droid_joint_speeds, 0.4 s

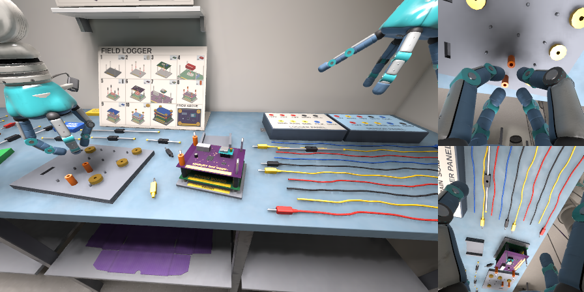R joints 80 71 -73 99 -77 82 80, 469 -302 205, -1 13 -99, -81 58 9, 116, tips 0 -65 123, 95 0 110, 0 65 123, -96 0 108. L joints 82 71 -96 110 -89 66 16, 423 316 91, -1 0 -100, 79 -62 -1, 23, tips 0 18 123, 19 0 123, 0 -18 123, -18 0 123. Torso joints 505. Base. Head 0 34. Camera 165 0 267, 82 0 -57, 0 -100 0

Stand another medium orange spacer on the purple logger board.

[0.00, 0.00, 0.00, 0.00, 0.00, 0.00, 0.00, 0.08, 0.000, 0.000, 0.000, 0.000, 0.000, 0.000, 0.000, 0.000, 0.000, 0.000, 0.000, 0.000, -0.05, -0.03, -0.01, -0.03, -0.04, -0.04, 0.01, 0.82, 0.000, 0.000, 0.000, 0.000, 0.000, 0.000, 0.000, 0.000, 0.000, 0.000, 0.000, 0.000, 0.000, 0.000, 0.000, 0.000, 0.00, 0.00]
